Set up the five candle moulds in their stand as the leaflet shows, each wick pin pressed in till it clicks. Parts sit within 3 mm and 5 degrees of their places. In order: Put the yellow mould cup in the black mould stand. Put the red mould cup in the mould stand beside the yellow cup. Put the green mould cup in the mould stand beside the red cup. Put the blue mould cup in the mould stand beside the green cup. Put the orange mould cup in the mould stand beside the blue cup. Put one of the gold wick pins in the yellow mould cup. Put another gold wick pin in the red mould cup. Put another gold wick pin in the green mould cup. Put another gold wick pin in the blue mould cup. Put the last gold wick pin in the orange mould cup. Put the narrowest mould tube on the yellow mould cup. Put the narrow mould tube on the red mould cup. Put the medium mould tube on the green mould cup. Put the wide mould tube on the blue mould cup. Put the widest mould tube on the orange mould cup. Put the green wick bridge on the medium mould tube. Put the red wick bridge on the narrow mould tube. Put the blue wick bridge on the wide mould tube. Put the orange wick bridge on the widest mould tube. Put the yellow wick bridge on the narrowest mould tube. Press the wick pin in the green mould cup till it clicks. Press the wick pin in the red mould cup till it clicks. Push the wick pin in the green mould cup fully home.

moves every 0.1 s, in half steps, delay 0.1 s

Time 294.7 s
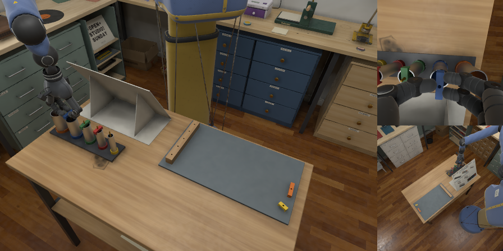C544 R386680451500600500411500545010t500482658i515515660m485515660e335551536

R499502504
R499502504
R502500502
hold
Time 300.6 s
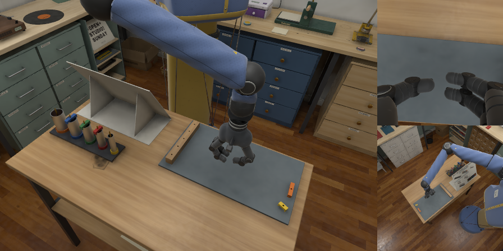C544 R548689404499600501410499544018t500479658i515519660m485519660e455556430

R607510472e609520499
R605510472e606522505
R603508472e610522509
R605510472e617522516
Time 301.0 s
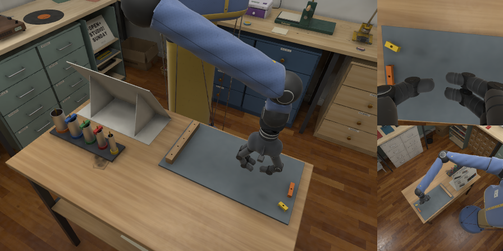C544 R572692397500600501410499544018t500479658i515519660m485519660e480559429

R603510472
R596510475
R578512479
R550516487
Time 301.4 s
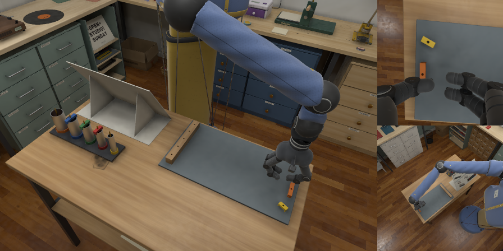C544 R595695390500600501410499544018t500479658i515519660m485519660e506564434

R525516493
hold
R500498502
hold
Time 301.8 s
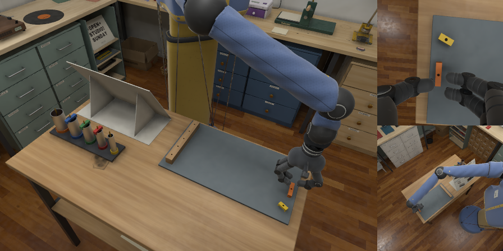C544 R602699388500600501410499544018t500479658i515519660m485519660e516567437

hold
Rt500496500i500505500m500505500
hold
Ri500504500
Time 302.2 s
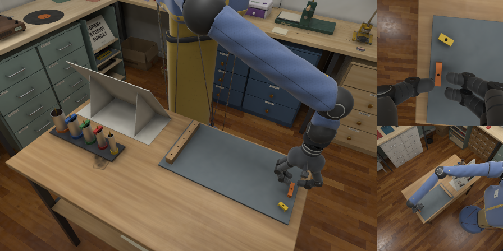C544 R602698388500600500410500544020t500478658i515520660m485520660e515567437

hold
R502506502
R502522498
R504534499
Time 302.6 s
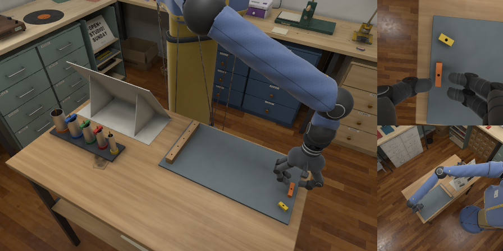C544 R602699388500600500410500544027t500475658i515524660m485524660e516568437

R504538501
R502536502
R500528502
R500514502
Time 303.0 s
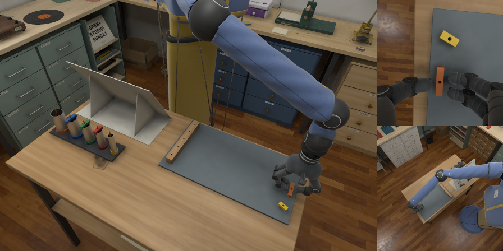C544 R603708387500600501410499544027t500475658i515524660m485524660e520574440

R499504504
hold
hold
hold
